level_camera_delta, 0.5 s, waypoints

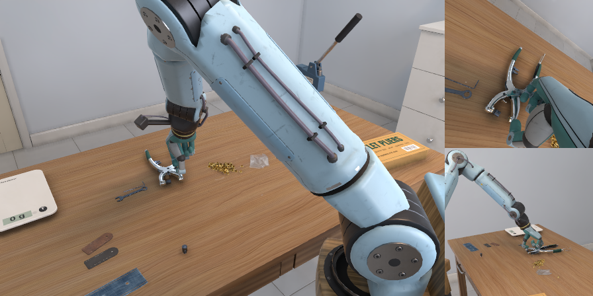R -121 554 836, 6 98 -19, -31 19 93, 22, tips 17 21 106, 17 73 108, 7 43 74, -10 40 66, -21 39 59. Camera 581, 0 50 87, 100 0 0

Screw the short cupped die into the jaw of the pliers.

R502499502497500498501t500500500i500500500m500500500r500500500l500500500
